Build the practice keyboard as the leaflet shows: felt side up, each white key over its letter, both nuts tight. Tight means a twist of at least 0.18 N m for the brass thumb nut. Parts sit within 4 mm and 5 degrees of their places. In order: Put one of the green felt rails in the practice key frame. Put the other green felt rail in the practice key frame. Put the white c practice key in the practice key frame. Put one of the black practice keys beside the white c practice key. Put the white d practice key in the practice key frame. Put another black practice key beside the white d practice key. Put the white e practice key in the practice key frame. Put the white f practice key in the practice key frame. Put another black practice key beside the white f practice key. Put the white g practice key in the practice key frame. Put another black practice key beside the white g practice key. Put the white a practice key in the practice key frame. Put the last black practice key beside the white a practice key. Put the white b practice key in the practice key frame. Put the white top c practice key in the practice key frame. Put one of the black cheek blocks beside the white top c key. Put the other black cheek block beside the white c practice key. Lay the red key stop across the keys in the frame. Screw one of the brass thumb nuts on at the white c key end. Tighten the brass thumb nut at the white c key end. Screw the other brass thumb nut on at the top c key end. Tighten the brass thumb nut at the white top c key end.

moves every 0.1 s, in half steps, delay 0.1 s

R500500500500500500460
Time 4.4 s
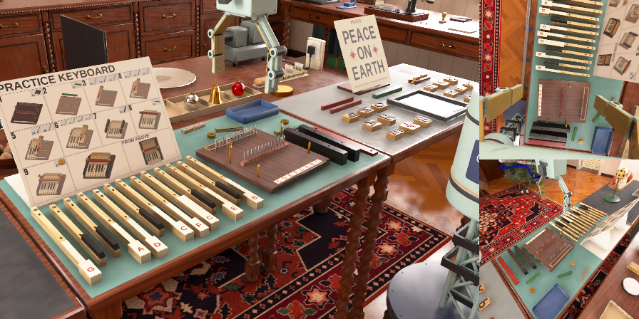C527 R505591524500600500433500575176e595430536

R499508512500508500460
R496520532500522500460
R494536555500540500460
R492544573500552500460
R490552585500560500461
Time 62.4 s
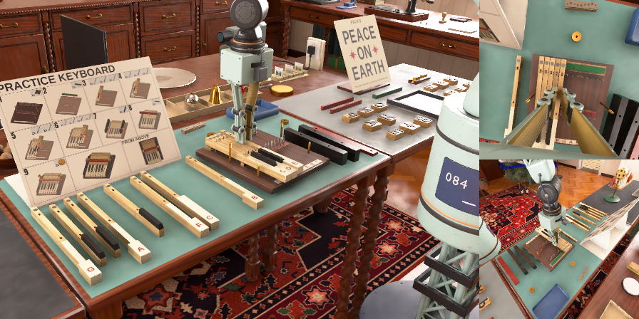C527 R507638555500600500571500571011e549444546

hold
R500496500
R496478496
R487456487
R467450466
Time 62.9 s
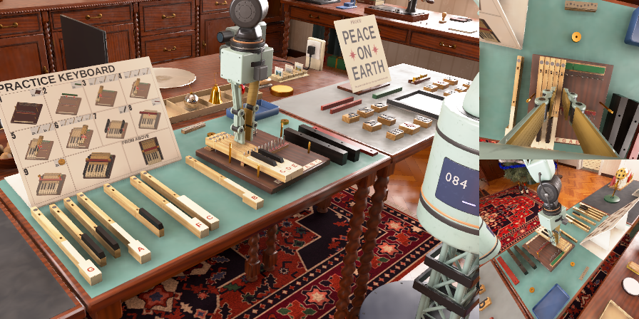C527 R507637555500600500571500571019e550443545

R446458446
R431478431500502498500
R424496424500504500500
R420512420500504500500
R420518420
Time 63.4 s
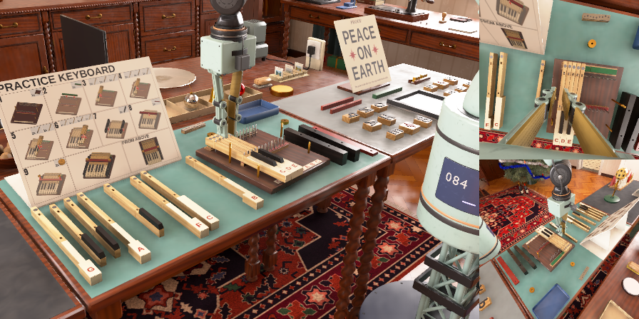C527 R493628541501600500572499570019e550441534

R422520420498502502500
R422520422
R420520420498502504500
R420522420498504504500
R422522420
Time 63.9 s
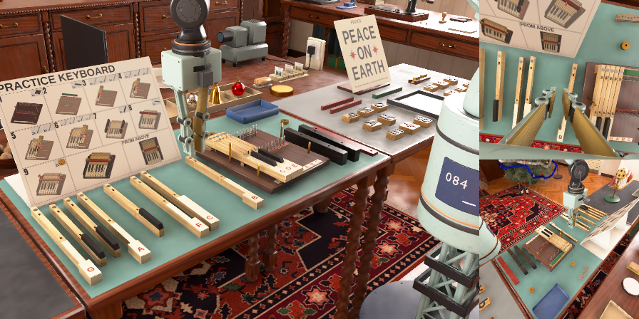C527 R473633521501600501573498568019e539451520

R424524424496502504500
R429524431496502504500
R441526440
R457524457
R472524472
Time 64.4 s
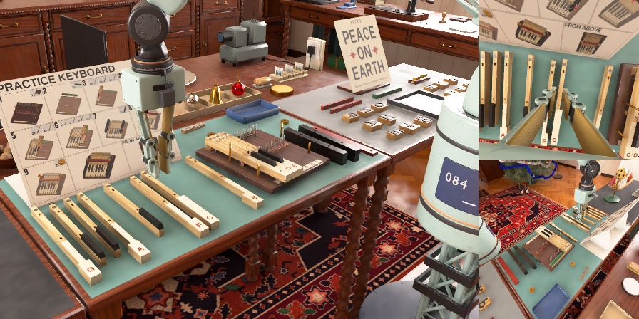C527 R454638502502600501575498566019e530464508

R485516487
R496510496498502504500
R500504500
hold
hold
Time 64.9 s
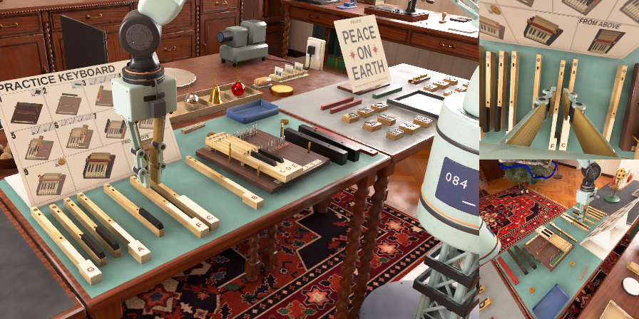C527 R451642498500600501575499566019e527468506

R500510502
R500520500500502500500
R500526500
R500524500
R500520500
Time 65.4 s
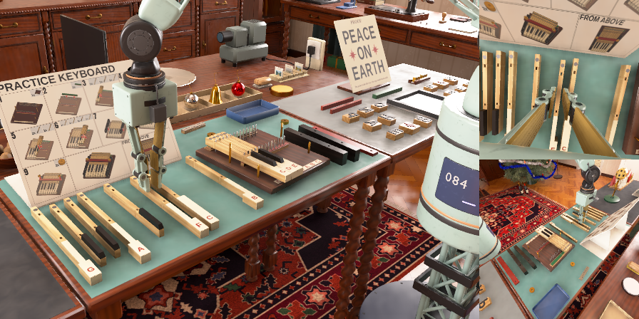C527 R451645498500600500576500565019e526470506

R500516500
hold
hold
hold
R500500500500500500481
hold
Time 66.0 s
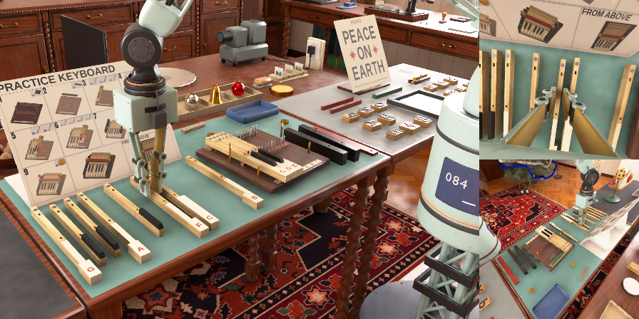C527 R451648498500600500576500565019e525472506

hold
hold
hold
hold
R502488502
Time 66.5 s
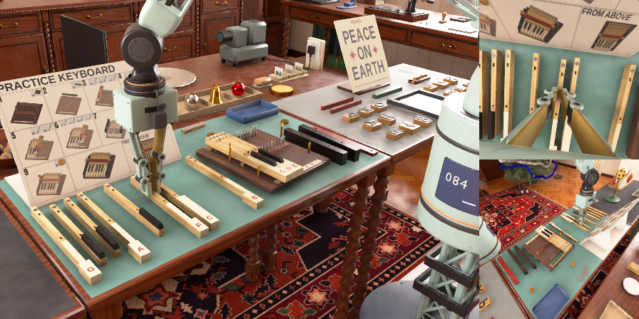C527 R451648498500600500576500565011e525472506

R504466506
R517446517
R533436534
R550440550498498498500
R563450563
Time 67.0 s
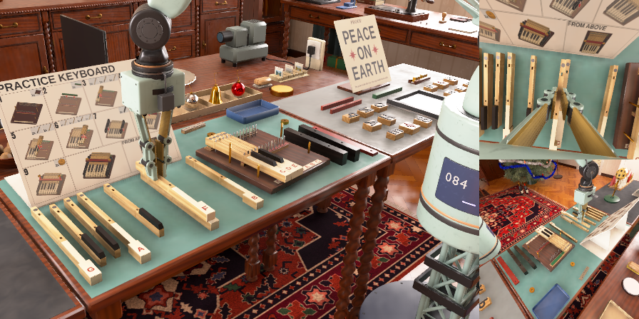C527 R455638503499600500576501565011e530464508

R570466571500496496500
R574476575
R576480576502498496500
R576484576502498496500
R576484576502496496500
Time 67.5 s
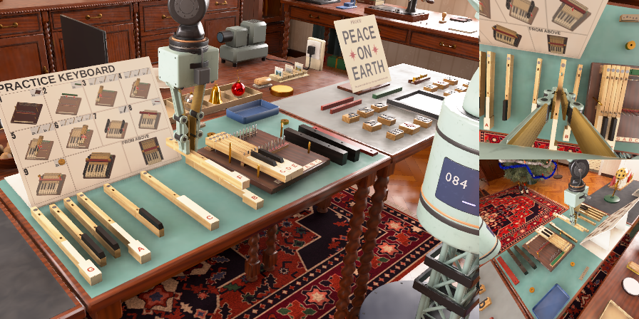C527 R474630522498600499574502567011e542449521

R576484576
R576484574502498496500
R574486575502498496500
R576488576504496496500
R576492576
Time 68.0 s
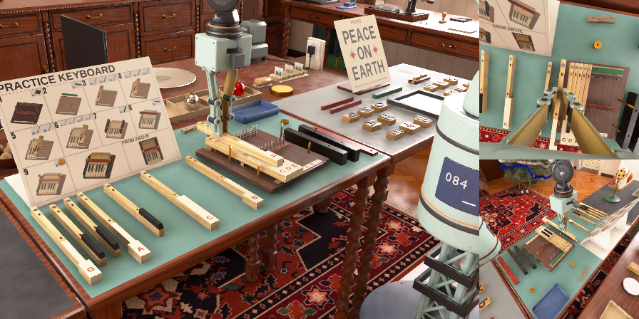C527 R493626541498600499572502569011e552439533

R572500571502498496500
R561512562502498496500
R546522547
R526528528
R513526513
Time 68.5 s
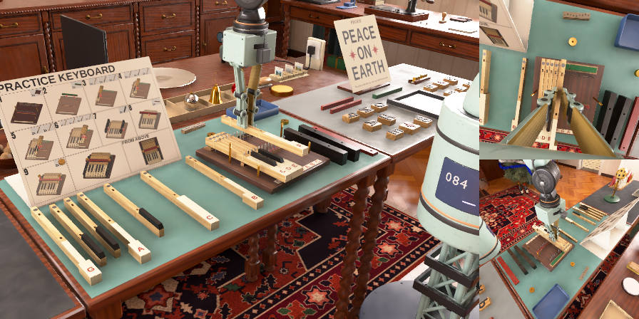C527 R508628556499600499571501571011e558436545

R502518504
R500506500
R498502500
R500502500
hold
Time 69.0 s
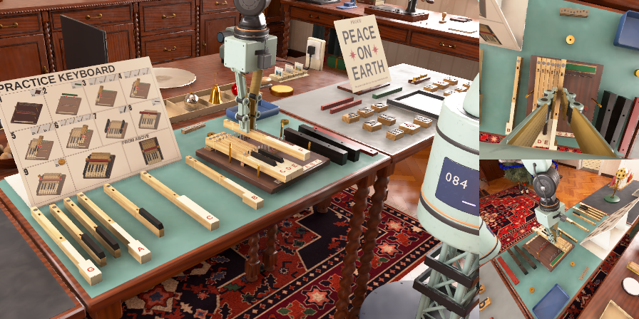C527 R509631557500600500571500571011e555438546

hold
hold
R500504500
R500508500
R500514500
R500520500
